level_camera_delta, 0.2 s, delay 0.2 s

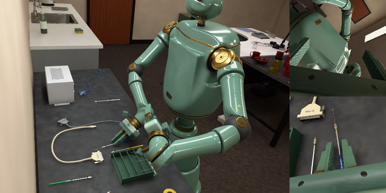R -59 800 938, -67 60 -43, -52 2 85, 18. L 103 512 753, 0 6 100, -59 -80 5, 110. Camera 816, 6 49 87, 99 -11 0

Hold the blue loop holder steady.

R500500501500500499482 L500500500
